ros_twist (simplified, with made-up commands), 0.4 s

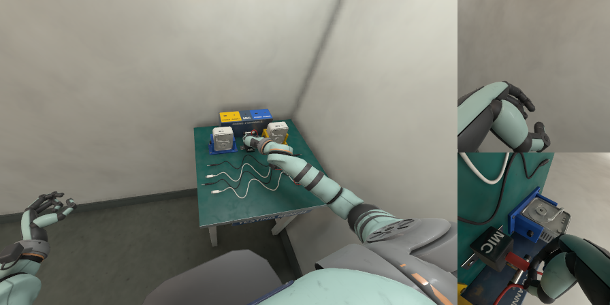R 558 -328 884, 79 -48 -38, 52 86 -1, 0, tips 13 33 90, 16 45 92, 5 38 53. L 438 279 970, 70 -69 -18, -71 -71 -4, 12, tips 14 -22 91, 15 -56 92, 5 -36 62. Base. Head -21 45. Camera 118 -29 1387, 59 -26 -77, -36 -93 4

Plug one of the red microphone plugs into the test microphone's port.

right_twist: {linear: {x: -0.001, y: -0.001, z: -0.014}, angular: {x: 0.00, y: 0.00, z: 0.00}}
right_gripper: {position: 0.000}
right_thumb: {thumb_x: 0.001, thumb_y: 0.003, thumb_z: -0.005}
right_index: {index_x: 0.002, index_y: -0.002, index_z: -0.005}
right_middle: {middle_x: 0.000, middle_y: 0.000, middle_z: 0.000}
left_twist: {linear: {x: -0.001, y: 0.000, z: 0.000}, angular: {x: 0.00, y: 0.00, z: 0.00}}
left_gripper: {position: 0.012}
left_thumb: {thumb_x: 0.000, thumb_y: 0.000, thumb_z: 0.000}
left_index: {index_x: 0.000, index_y: 0.000, index_z: 0.000}
left_middle: {middle_x: 0.000, middle_y: 0.000, middle_z: 0.000}
cmd_vel: {linear: {x: 0.000, y: 0.000}, angular: {z: 0.000}}
head: {pan: 0.00, tilt: 0.00}
